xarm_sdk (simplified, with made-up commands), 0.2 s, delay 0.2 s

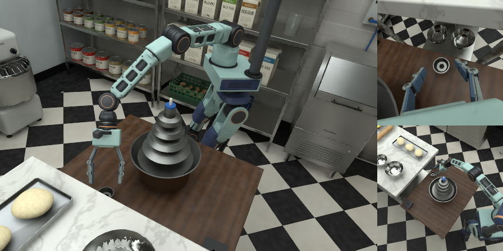R 608 514 93, 7 60 -80, 99 -11 1, 88. Base. Camera 537 1191 866, -24 -76 -60, -97 21 12
arm.set_servo_cartesian([607.6, 514.3, 92.9, 179.4, -37.2, 83.9])
arm.set_gripper_position(541)
base.move(0.0, 0.0, 0.0)

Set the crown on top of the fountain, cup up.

arm.set_servo_cartesian([608.6, 516.3, 90.9, 179.2, -37.6, 84.0])
